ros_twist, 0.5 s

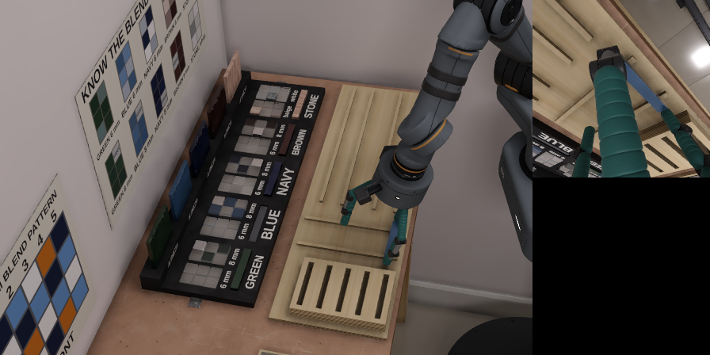R 402 25 34, 24 -9 -97, -92 29 -26, 117. Base. Camera 562 1156 1309, 3 -71 -70, -100 2 -6

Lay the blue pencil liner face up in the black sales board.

twist: {linear: {x: 0.083, y: -0.022, z: 0.067}, angular: {x: 0.00, y: 0.00, z: 0.00}}
gripper: {position: 0.114}
cmd_vel: {linear: {x: 0.000, y: 0.000}, angular: {z: 0.000}}
